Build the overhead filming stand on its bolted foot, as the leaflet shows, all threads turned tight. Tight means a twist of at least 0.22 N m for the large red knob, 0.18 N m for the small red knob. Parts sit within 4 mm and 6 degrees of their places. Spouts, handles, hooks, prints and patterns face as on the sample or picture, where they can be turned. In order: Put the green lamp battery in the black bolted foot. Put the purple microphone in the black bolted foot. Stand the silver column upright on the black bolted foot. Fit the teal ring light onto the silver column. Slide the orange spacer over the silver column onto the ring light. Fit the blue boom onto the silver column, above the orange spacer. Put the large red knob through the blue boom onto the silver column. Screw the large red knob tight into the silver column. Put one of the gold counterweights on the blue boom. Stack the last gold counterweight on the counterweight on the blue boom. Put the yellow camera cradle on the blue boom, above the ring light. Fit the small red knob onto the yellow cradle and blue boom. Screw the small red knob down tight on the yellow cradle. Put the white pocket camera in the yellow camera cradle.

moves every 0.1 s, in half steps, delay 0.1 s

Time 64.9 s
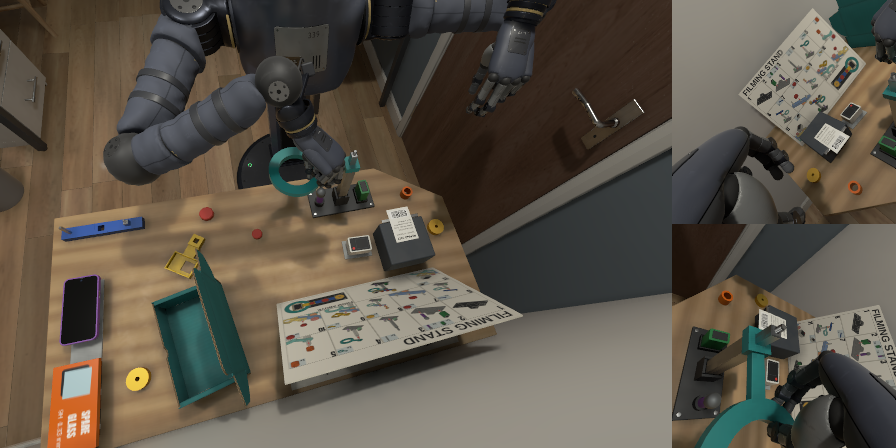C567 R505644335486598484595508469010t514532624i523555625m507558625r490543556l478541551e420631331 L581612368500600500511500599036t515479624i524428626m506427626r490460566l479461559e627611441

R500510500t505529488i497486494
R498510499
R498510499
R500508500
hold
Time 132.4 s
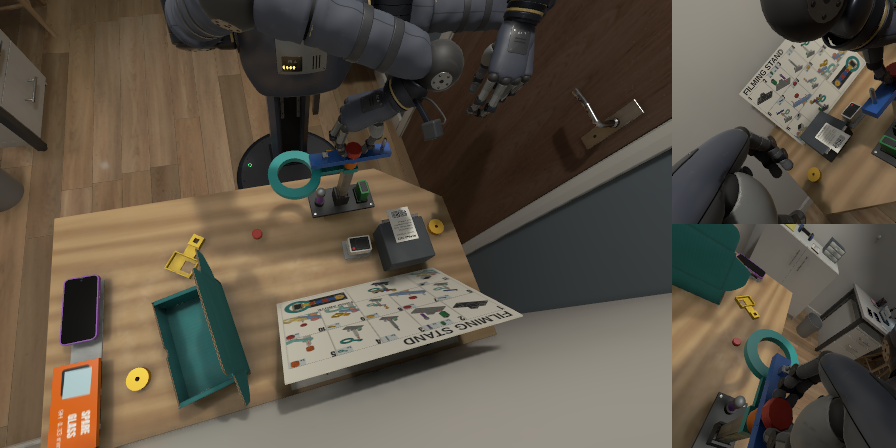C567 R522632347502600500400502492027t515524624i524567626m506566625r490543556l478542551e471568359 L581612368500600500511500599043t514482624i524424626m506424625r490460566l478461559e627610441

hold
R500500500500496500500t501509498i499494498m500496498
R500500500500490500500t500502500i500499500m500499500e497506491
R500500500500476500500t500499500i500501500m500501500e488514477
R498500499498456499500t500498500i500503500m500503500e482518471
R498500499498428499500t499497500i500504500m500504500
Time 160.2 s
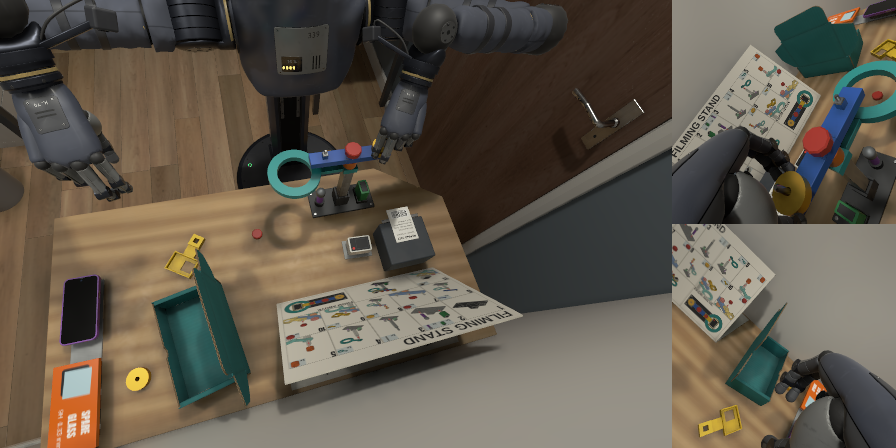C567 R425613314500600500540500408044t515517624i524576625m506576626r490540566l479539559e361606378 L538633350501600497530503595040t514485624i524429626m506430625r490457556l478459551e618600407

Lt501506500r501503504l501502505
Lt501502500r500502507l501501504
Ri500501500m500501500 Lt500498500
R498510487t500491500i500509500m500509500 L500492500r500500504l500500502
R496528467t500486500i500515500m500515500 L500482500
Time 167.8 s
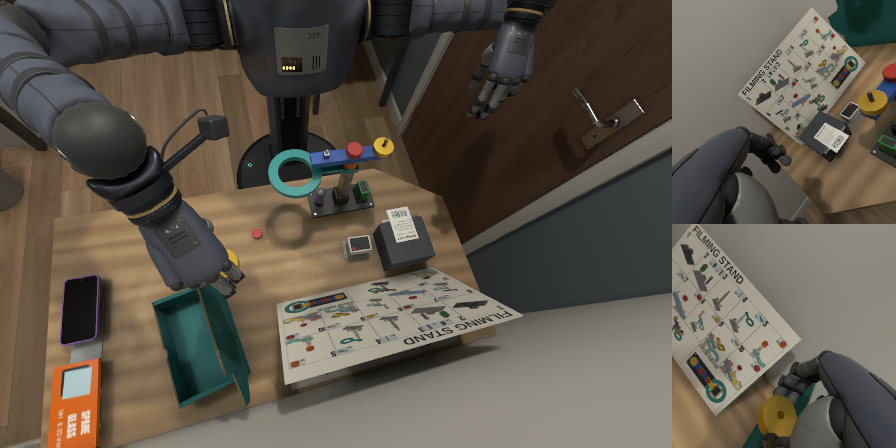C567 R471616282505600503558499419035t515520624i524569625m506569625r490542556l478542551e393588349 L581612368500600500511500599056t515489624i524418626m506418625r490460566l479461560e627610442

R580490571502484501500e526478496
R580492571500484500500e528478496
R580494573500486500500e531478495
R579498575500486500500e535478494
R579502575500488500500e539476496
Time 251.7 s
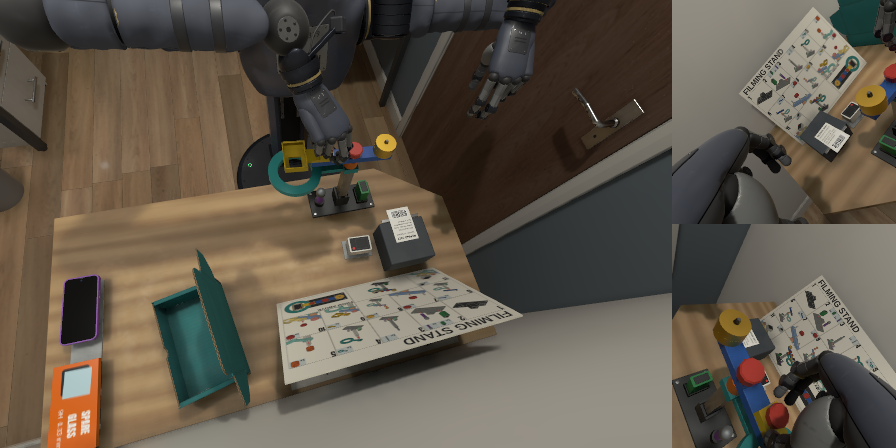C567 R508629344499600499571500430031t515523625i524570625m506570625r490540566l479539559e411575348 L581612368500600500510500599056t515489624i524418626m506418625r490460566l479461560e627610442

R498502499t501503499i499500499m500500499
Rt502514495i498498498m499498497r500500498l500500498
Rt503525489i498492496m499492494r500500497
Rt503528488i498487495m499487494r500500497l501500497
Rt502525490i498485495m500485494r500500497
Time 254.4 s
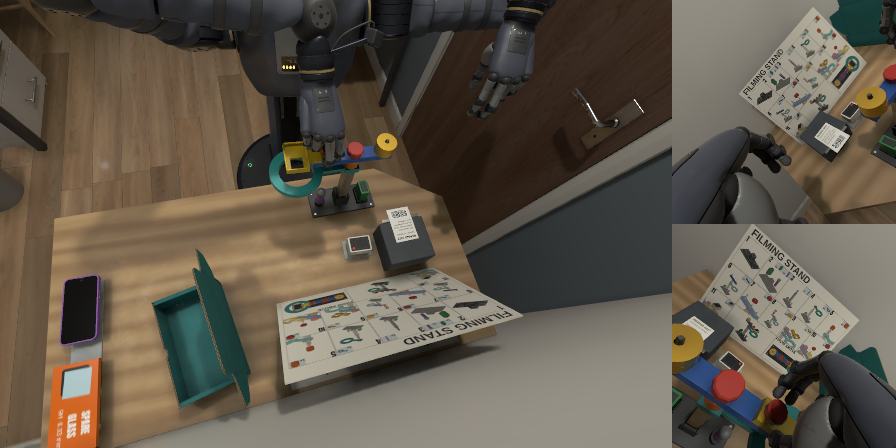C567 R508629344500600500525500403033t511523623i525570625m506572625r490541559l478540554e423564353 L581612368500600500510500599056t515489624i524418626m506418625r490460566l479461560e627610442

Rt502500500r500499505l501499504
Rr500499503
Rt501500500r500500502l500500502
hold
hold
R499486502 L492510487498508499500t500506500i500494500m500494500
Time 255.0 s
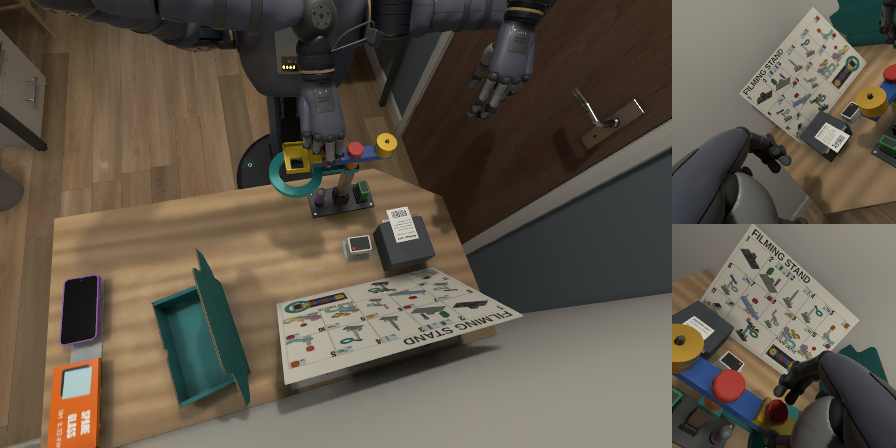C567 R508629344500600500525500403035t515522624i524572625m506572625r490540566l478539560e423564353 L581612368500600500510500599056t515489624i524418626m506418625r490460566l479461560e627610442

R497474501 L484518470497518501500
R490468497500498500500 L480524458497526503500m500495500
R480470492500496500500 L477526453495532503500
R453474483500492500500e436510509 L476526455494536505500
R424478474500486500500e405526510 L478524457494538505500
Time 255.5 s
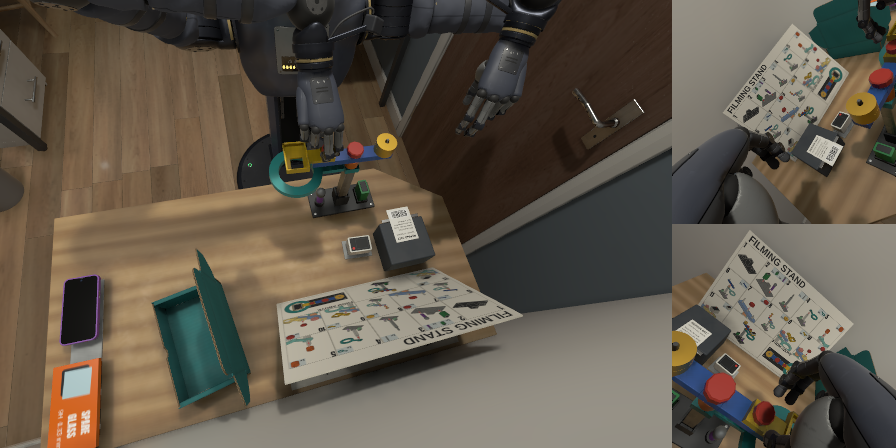C567 R506623343500600500526500404035t515522624i524572625m506572625r490540566l478539560e420564354 L577617360499600498528503596068t515495624i524412626m506412625r490460566l479461560e627610438

R409482469501482498500e387544513 L478522462494536505500
R405484468501480498500 L480522464494536505500
R406482471500480500500 L483522467494538505500
R410478472499480502500 L486522471496538505500
R414478473499482502500 L486522472497536503500
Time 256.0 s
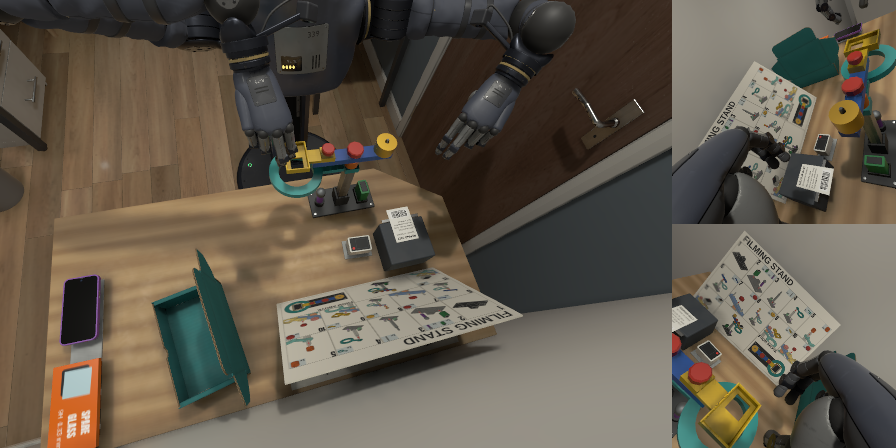C567 R483618335501600500542499409035t515522624i524572625m506572625r490540566l478539560e391576359 L572623349493600495560509580068t515495624i524412626m506411625r490460566l479461560e627612431

R418480474500484500500e432552535 L486522472497536503500
R427484477502486501500e448542532 L485522474497538503500
R441488480501490503500e463534524 L484520476497538501500
R455492484499494502500e476524518 L484520476497538501500
R468494488499496502500 L487520475499538502500
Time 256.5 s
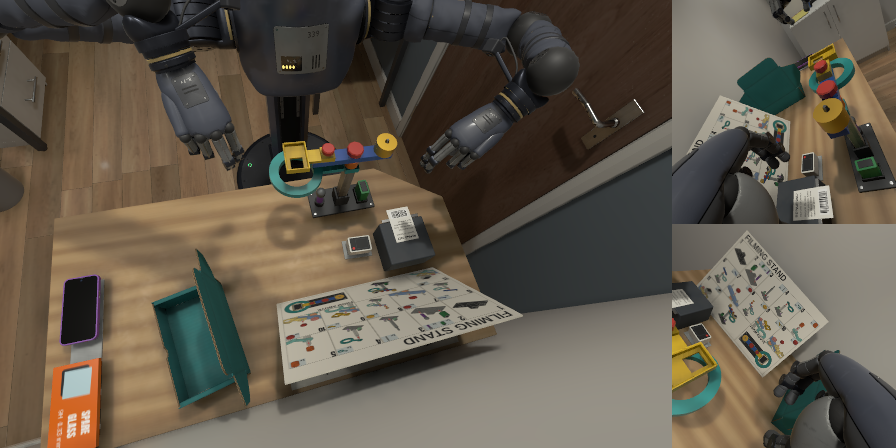C567 R462613329501600500554500416035t515522624i524572625m506572625r490540566l478539560e374590367 L567629342488599495584512553068t515495624i524412626m506411625r490460566l479461560e625614421

R481496494 L486520477499536502500
L484520478497536501500
L484520478497538501500e481500452
L484518478497538501500e478498449
L484516478496538499500e476508449
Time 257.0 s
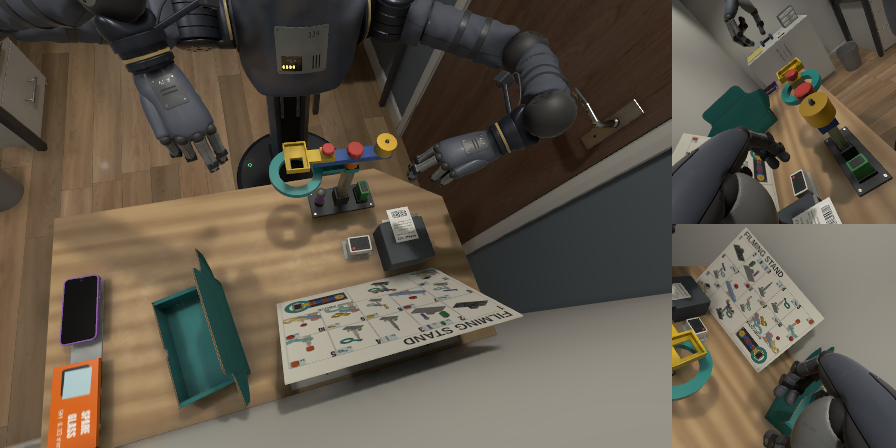C567 R457612327500600500556500417035t515522624i524572625m506572625r490540566l478539560e371592369 L563635336486599499597514521068t515495624i524412626m506411625r490460566l479461560e621616407

L483518480496538499500e473510445
L483518480498536499500e471506447
L483516480497536501500e469504451
L481516479496538501500
L479516479496538499500
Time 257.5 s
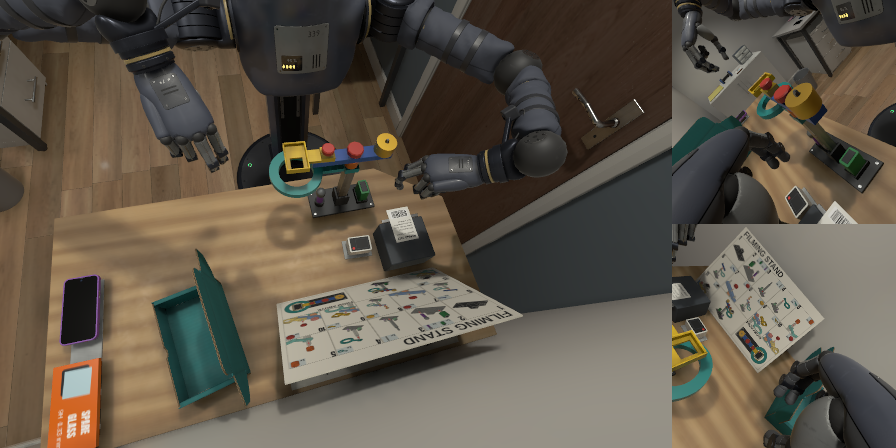C567 R457612327500600500556500417035t515522624i524572625m506572625r490540566l478539560e371592369 L558639330485599501598515485068t515495624i524412626m506411625r490460566l479461560e613617393

L479516479496536499500
L479514479496536499500
L479512481496538501500
L477512480496538501500
L475512480494536500500
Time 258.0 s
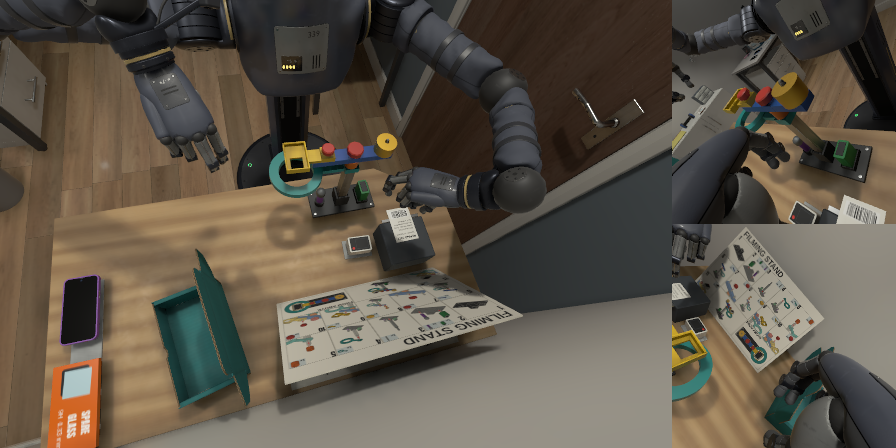C567 R457612327500600500555500417035t515522624i524572625m506572625r490540566l478539560e371592369 L553643324486599502586514451068t515495624i524412626m506411625r490460566l479461560e602618379

L474512481494536500500e453490462
L474512481494538500500
L472510481494538500500e446488466
L471512480493536502500e448470471
R500498500 L469514480495536503500e445450476
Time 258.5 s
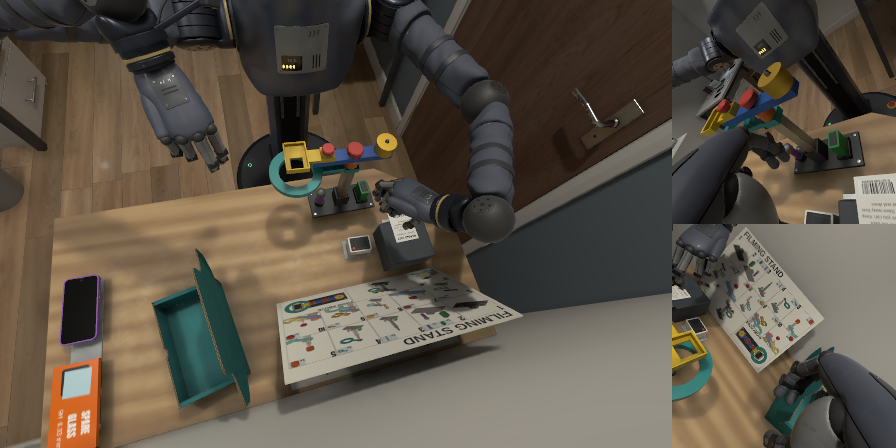C567 R457612327500600500555500417035t515522624i524572625m506572625r490540566l478539560e371592369 L546647319486599502563511423068t515495624i524412626m506411625r490460566l479461560e588617368

L469516480493536502500e439450475
L470522482492536504500e438460478
L474530483492538504500e439476481
L478542485492536504500e445492483
L484560491492530506500e467510485
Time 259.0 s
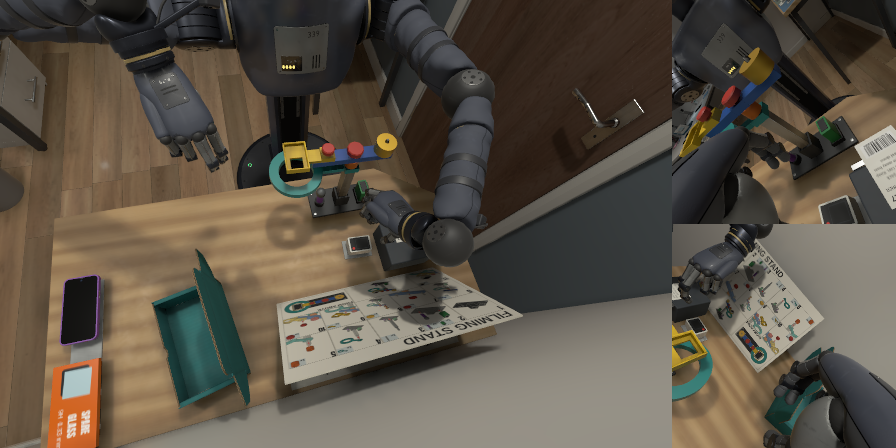C567 R457612327500600500556500417035t515522624i524572625m506572625r490540566l478539560e371592369 L537652314483599502533507406068t515495624i524412626m506411625r490460566l479461560e572606362

L491574495492522506500
L496578499494512505500
L498572499
L500556500497500501500
L500540500498500499500
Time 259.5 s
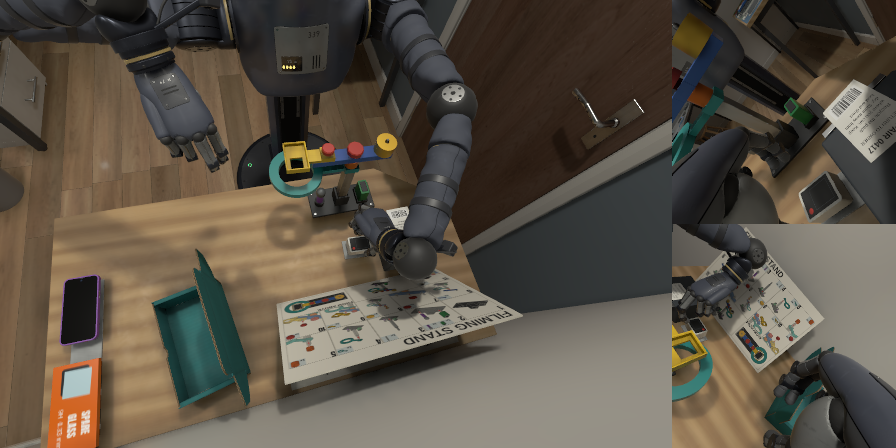C567 R458612327500600500556500417035t515522624i524572625m506572625r490540566l478539560e371592369 L535671312479598500516503401068t515495624i524412626m506411625r490460566l479461560e568613360

L502522501
hold
hold
hold
L500516500t500495500i500503500m500505500e497502501
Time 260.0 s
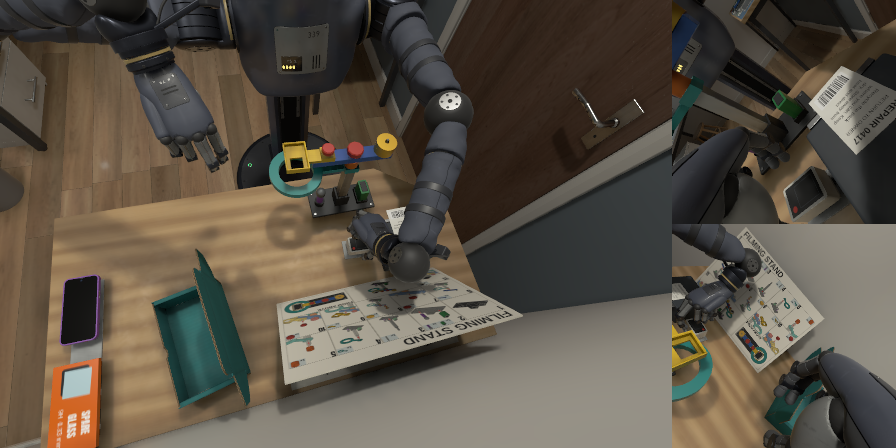C567 R457612327500600500556500417035t515522624i524572625m506572625r490540566l478539560e371592369 L535677312480598499516502401068t515495624i524412626m506411625r490460566l479461560e568616359

L501534498499500502500e496512501
L501536498t500495500i500503500m500505500
L502528501t500496500i500504500m500505500
L502516501t500496500m500505500
Lt500496500i500504500m500505500
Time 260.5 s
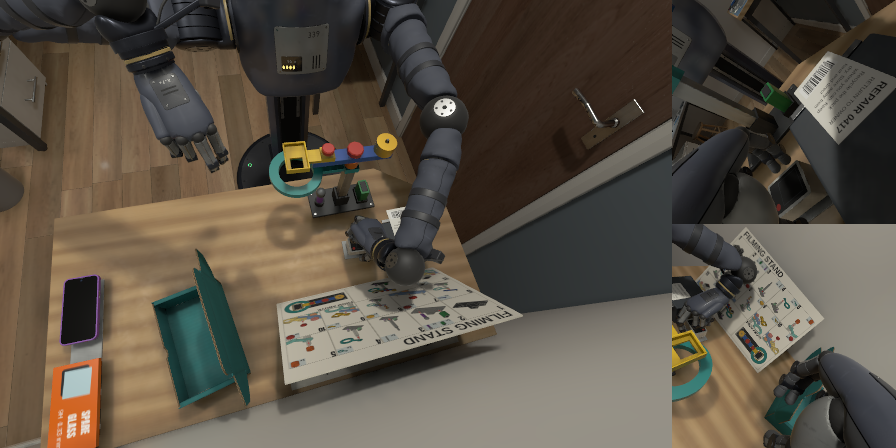C567 R457612327500600500556500417035t515522624i524572625m506572625r490540566l478539560e371592369 L535684312479598499516502401056t515488624i524417626m506419625r490460566l479461560e567620359

Lt500496500i500504500m500505500
Lt500496500i500505500m500505500
Lt500496500i500505500m500505500
Lt500496500i500506500m500505500
Lt500496500i500506500m500505500
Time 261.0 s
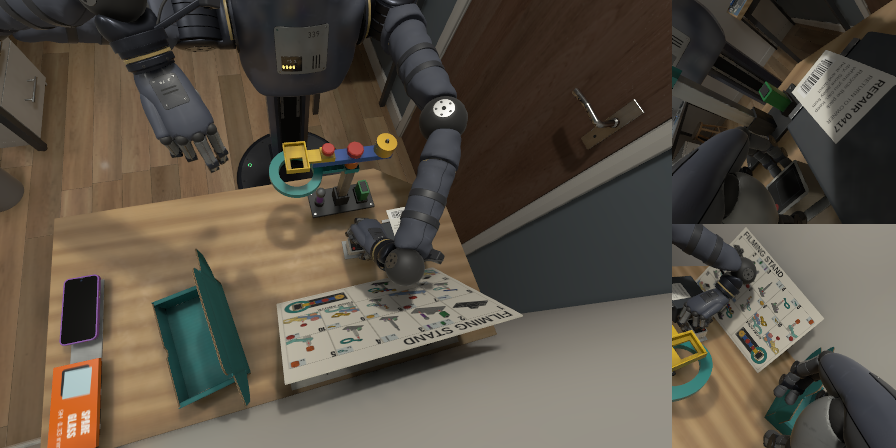C567 R457612327500600500556500417035t515522624i524572625m506572625r490540566l478539560e371592369 L535684312479598499516502401042t515482624i524424626m506426625r490460566l479461560e567620359

Lt500496500i500506500m500505500
Lt500501500i500507500m500500499
Lt500496499i500503499m500502499
Lt501485497i499506498m500507498r500500498l500499498
Lt502474494i498510497m500511497r500500497l501500497
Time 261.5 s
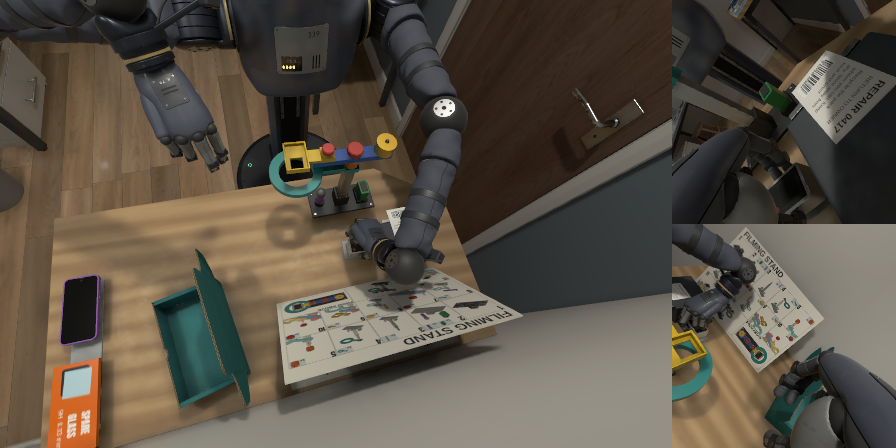C567 R457612327500600500556500417035t515522624i524572625m506572625r490540566l478539560e371592369 L535684312479598499516502401037t515482624i524430626m506429625r490460566l479461560e567620359

Lt502473493i498512497m500512496r500500497l501500497
Lt502473493i499513497m499513496r500500497l501500497
Lr500500497
Lr500500497l500500498
L499498502r500500497l500500498
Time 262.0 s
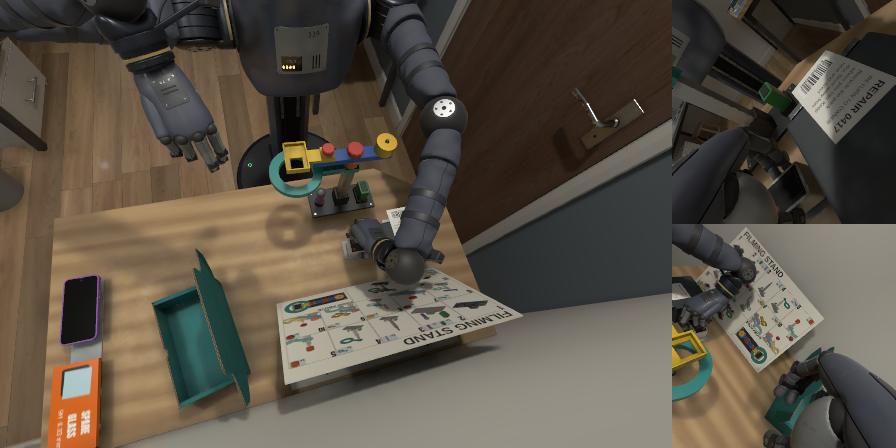C567 R457612327500600500556500417035t515522624i524572625m506572625r490540566l478539560e371592369 L535684312479598499516502401034t515479624i524430625m506430625r490460561l479461555e567620359

L500488500
L498474499500498500500r500499498l500499498
L493450502500492500500
L487430507500484500500e522456509
L482416509500474500500r500499499l500499499e531444516
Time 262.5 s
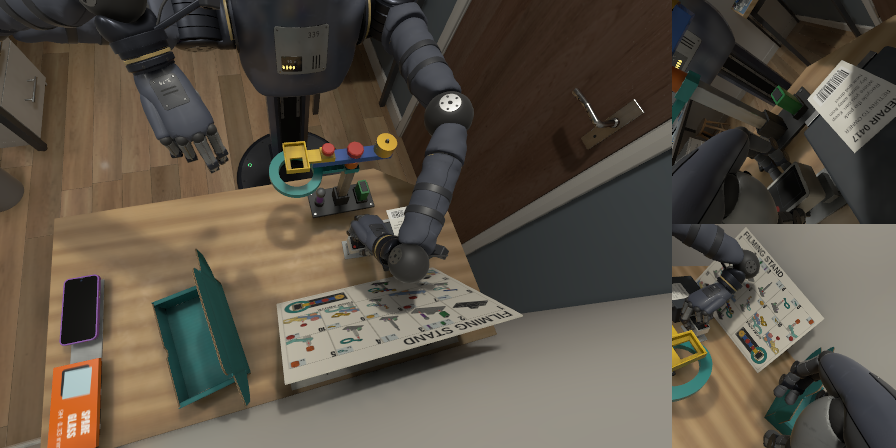C567 R457612327500600500556500417035t515522624i524572625m506572625r490540566l478539560e371592369 L534676312479598498520502402034t515480624i524430625m506430625r490459558l479460552e569617360

L477412512500466500500e538454518
L477416512500464500500e541468521
L478424510502464501500r499499499l500499499e533468521
L479428508501462503500
L478432510499462502500
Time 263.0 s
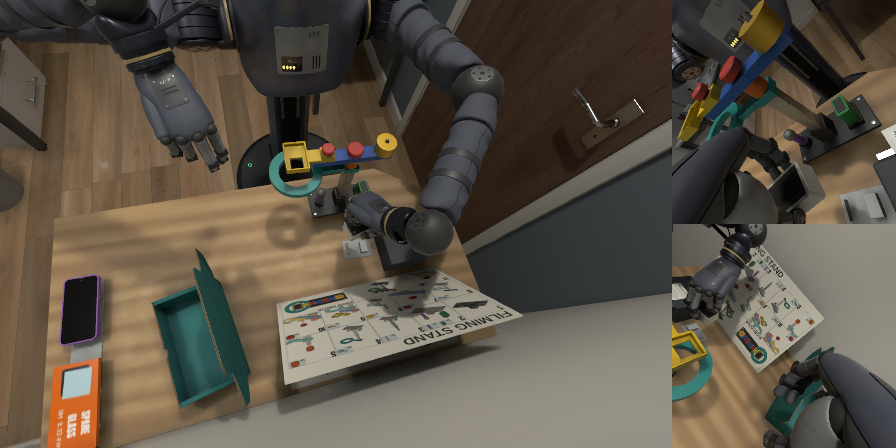C567 R458612327500600500556500417035t515522624i524572625m506572625r490540566l478539560e371592369 L528655314481598492550502413034t515480624i524430625m506430625r490458556l478458551e578605365

L479436512500464500500e533484521
L479438512501464503500e534498519
L480440510501464503500e531498520
L479440512500464500500e527490521
L479440514500464500500
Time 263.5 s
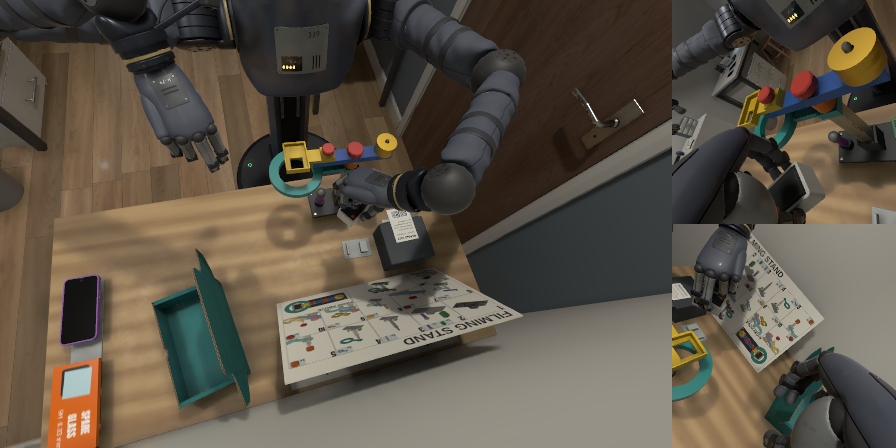C567 R458612327500600500556500417035t515522624i524572625m506572625r490540566l478539560e371592369 L523637317484598486576503436034t515480624i524430625m506430625r490458556l478458551e587601370

L478440516499462502500
L476442518499462502500
L474444521500464500500
L471448526500464500500e513454531
L466452533500464500500e512450535
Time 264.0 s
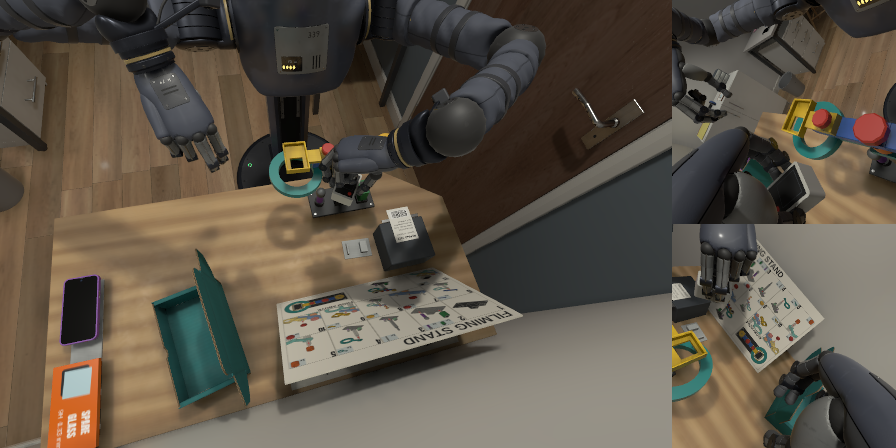C567 R458612327500600500556500417035t515522624i524572625m506572625r490540566l478539560e371592369 L516622322490598481594503466034t515480624i524430625m506430625r490458556l478458551e592593377

L462462542500464500500e510452537
L456476547498464499500e505454537
L446492550498464499500e497450535
L438504550500464500500e484444531
L433516546501466498500
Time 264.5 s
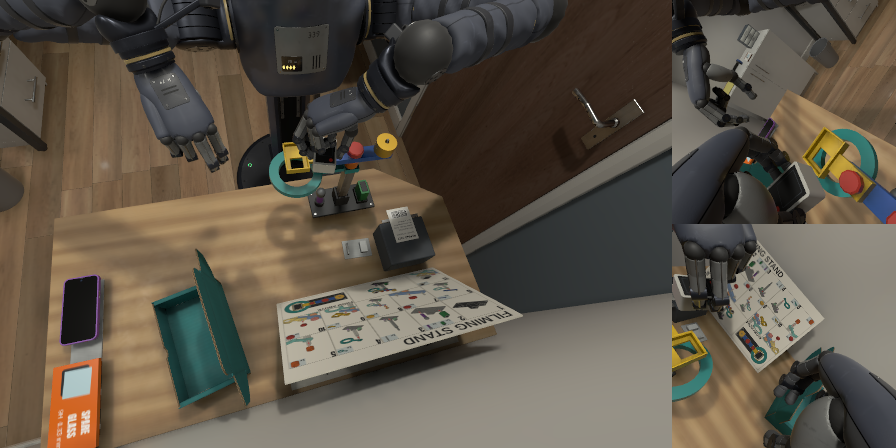C567 R458612327500600500556500417035t515522624i524572625m506572625r490540566l478539560e371592369 L504615334498597478600502499034t515480624i524430625m506430625r490458556l478458551e593579386

L433524540501470498500
L452524525500482500500
L477522512500492500500
L495520503
L502516501
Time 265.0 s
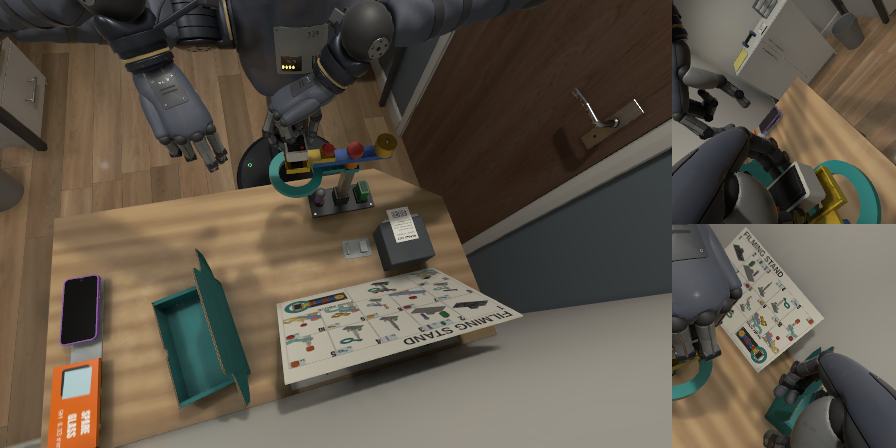C567 R457612327500600500556500417035t515522624i524572625m506572625r490540566l478539560e371592369 L492621341503597478598501518034t515480624i524430625m506430625r490458556l478458551e585568390

L502510501i498513497m500513495r500499499
hold
hold
hold
hold
L502502501501500503500
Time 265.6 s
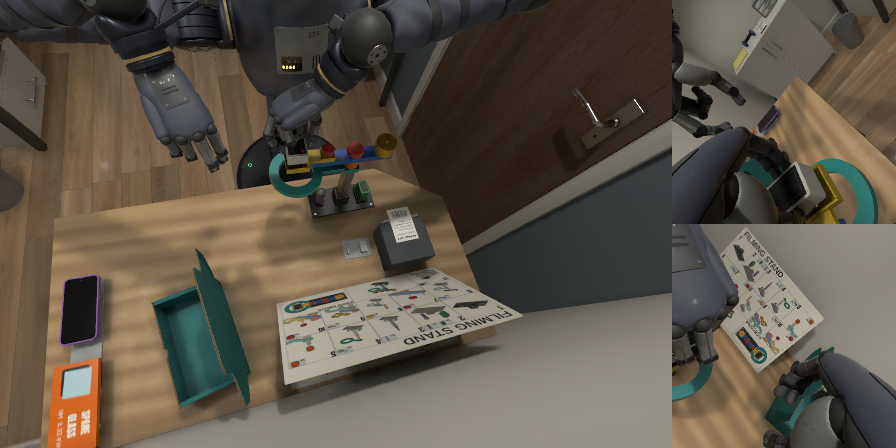C567 R457612327500600500556500417035t515522624i524572625m506572625r490540566l478539560e371592369 L492623341503597478598501518034t515480624i524430626m506430625r490457556l478458551e585568389

L502506501503500505500
L502510501
L502510501
L500510500
L500510500
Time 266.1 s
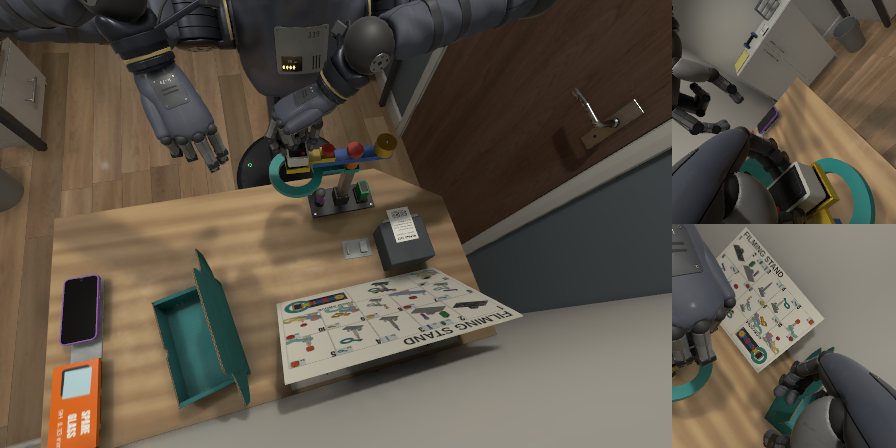C567 R458612327500600500556500417035t515522624i524572625m506572625r490540566l478539560e371592369 L492625341501598479598503518034t515480624i524430626m506430625r490457556l478458551e586570389

L500510500e496496501
L500510500
L499510502
L499508502
L500504500
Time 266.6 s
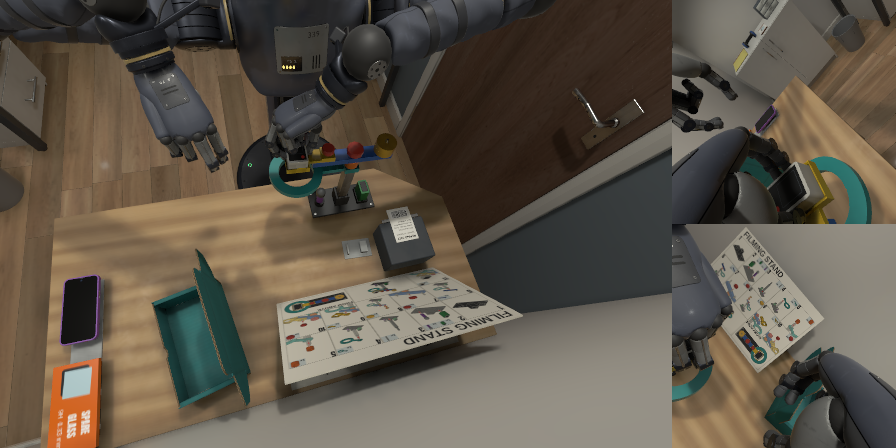C567 R457612327500600500556500417035t515522624i524572625m506572625r490540566l478539560e371592369 L492628341501598479598503518034t515480624i524430626m506430625r490457556l478458551e586570388

hold
hold
L500500500500496500500
L499500497500490500500
L499502496501488498500
L499500496501490498500
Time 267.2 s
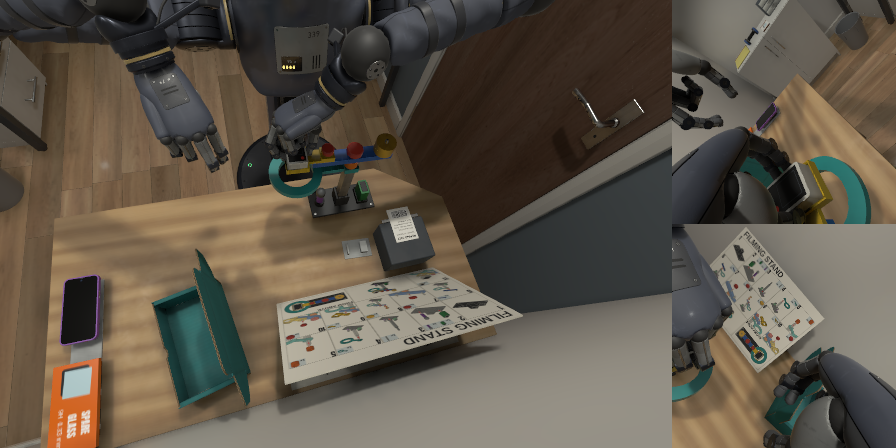C567 R457612327500600500556500417035t515522624i524572625m506572625r490540566l478539560e371592369 L492629341502598479598503521034t514480624i524430626m506430625r490457556l478458551e585569389

L499500497
hold
L500500500500498500500
hold
hold
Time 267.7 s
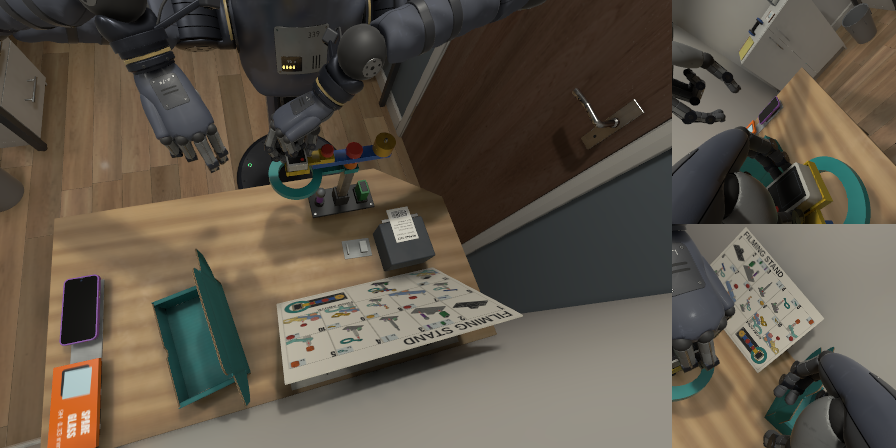C567 R457612327500600500556500417035t515522624i524572625m506572625r490540566l478539560e371592369 L492629340503598480597502526034t514480624i524431625m506430625r490457556l478458551e584567389

Lt504479495i499509498m500510496
L502498501t501493499i500503499m500504499
Lt500501500i500499500m500499500
L500498500t500502500i500498500m500498500
Lt500503500i500497500m500497500
Lt500504500i500496500m500496500
Lt501506500i500492500m500492500r500501504l501502504
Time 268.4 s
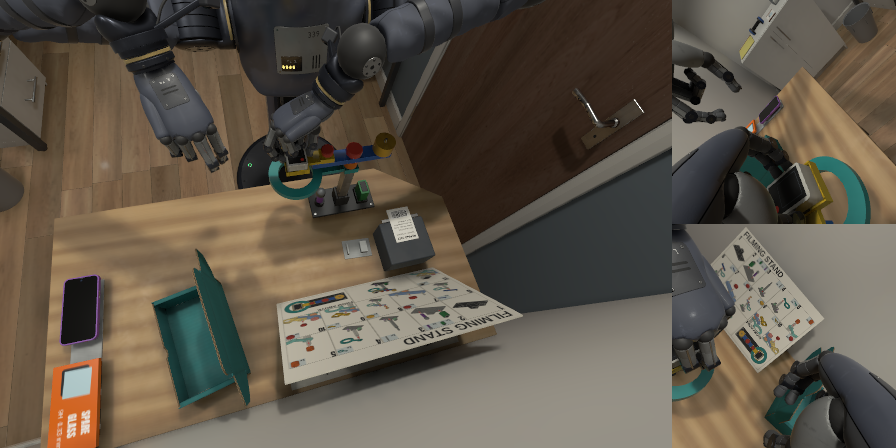C567 R457612327500600500556500417035t515522624i524572625m506572625r490540566l478539560e371592369 L492629340504598480596502526040t514483624i524428626m506427625r490457556l478458551e584567390

Lt501504500l500501503
Lr500502506l501502506
Lt501500500r500501503l500501503
L499494502l500500503
L499484502r500500502l500500502
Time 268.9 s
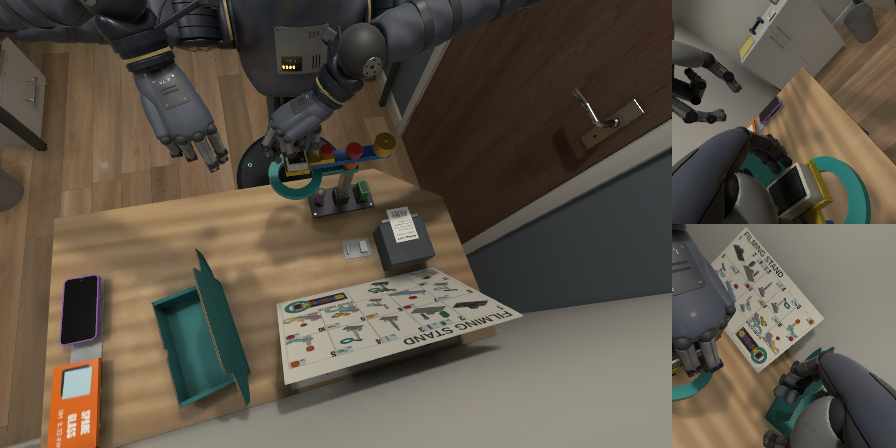C567 R457612327500600500556500417035t515522624i524572625m506572625r490540566l478539560e371592369 L492629340504598480596502526053t515487625i524420626m507420625r490459562l478460556e583567390

L503476503
L507472504r500500502
L517474514r500500502l501500501e514492521
L535484528r500500502
L548490540
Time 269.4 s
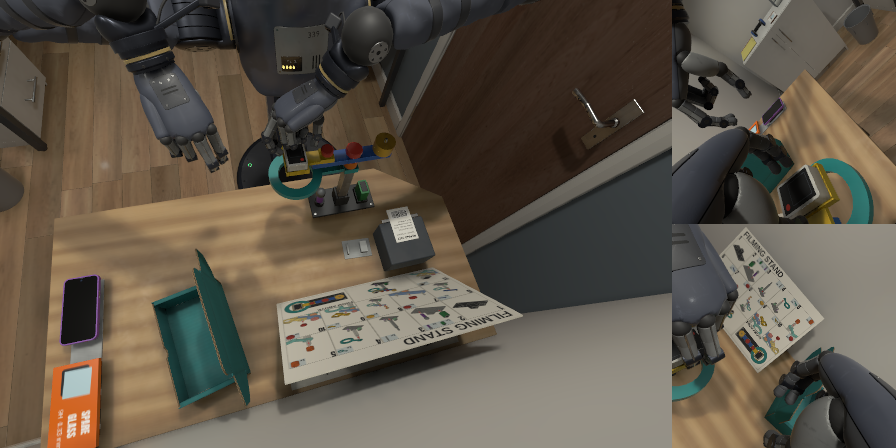C567 R457612327500600500556500417035t515522624i524572625m506572625r490540566l478539560e371592369 L494623341504598480596502526052t515487625i524420626m507419625r490459564l478460558e585566392

L553490546
L543484543
L525470535e524496537
L503458524e504486526
L485446514e488482513
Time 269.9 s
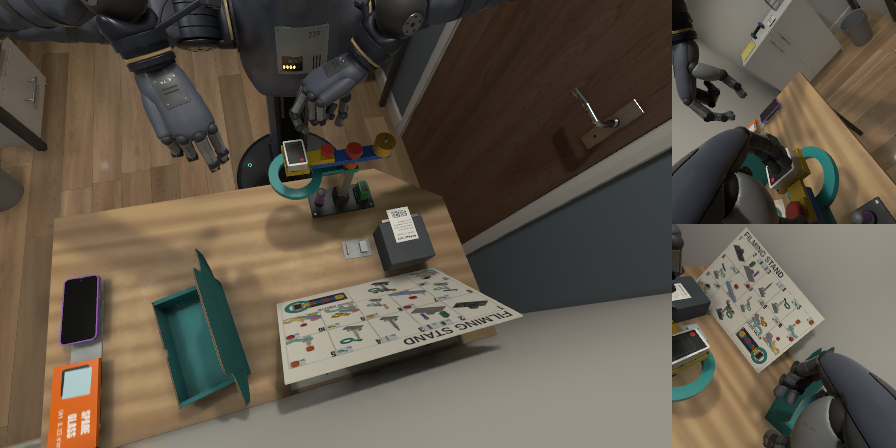C567 R458612327500600500556500417035t515522624i524572625m506572625r490540566l478539560e371592369 L505618352503598479596502526052t515487625i524420626m507419625r490459565l479460559e597567403

L477450507
L476466503
L485482502
L496486505
L501488509
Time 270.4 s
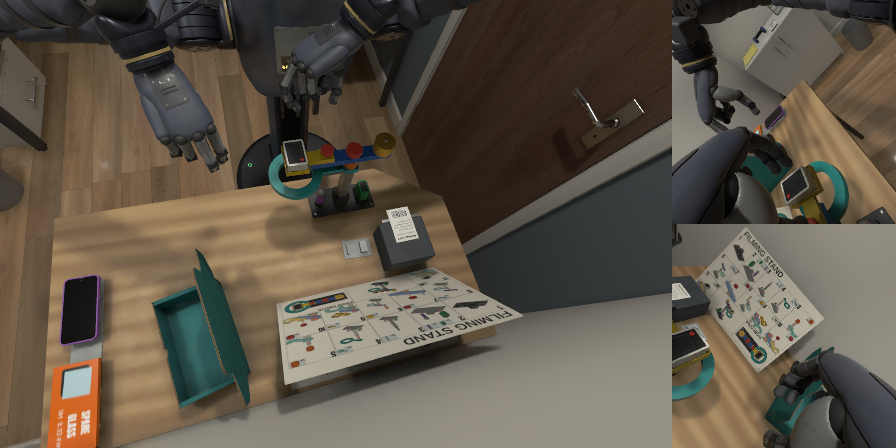C567 R457612327500600500555500417035t515522624i524572625m506572625r490540566l478539560e371592369 L500608354504598480596502526052t515487625i524420626m507419625r490459565l479460559e593563405

hold
hold
hold
hold
hold
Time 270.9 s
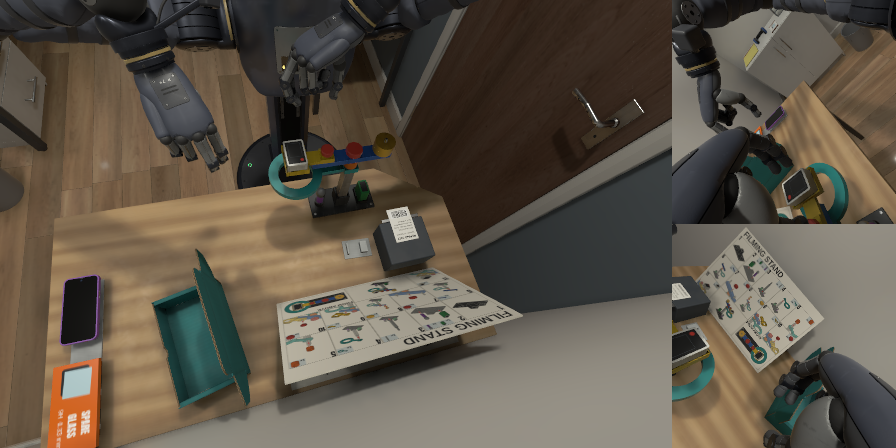C567 R457612327500600500556500417035t515522624i524572625m506572625r490540566l478539560e371592369 L500606355504598480596502526052t515487625i524420626m507419625r490459565l479460559e593563405

hold
hold
hold
hold
hold
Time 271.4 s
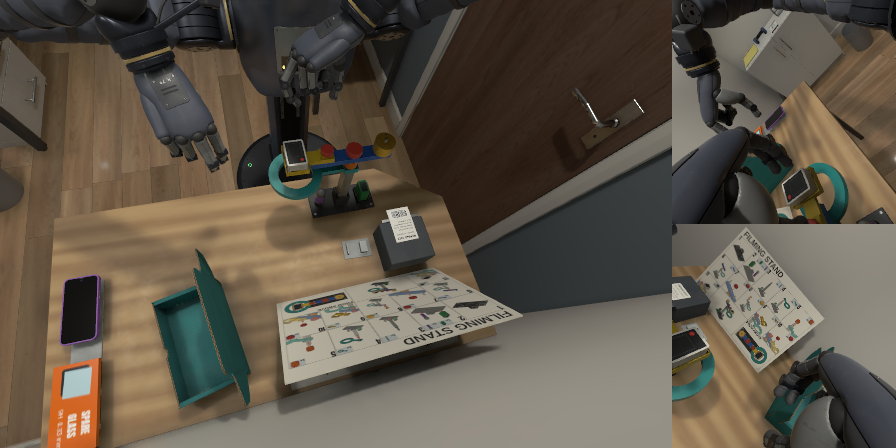C567 R457612327500600500556500417035t515522624i524572625m506572625r490540566l478539560e371592369 L500606355504598480596502526052t515487625i524420626m507419625r490459565l479460559e593563405

done
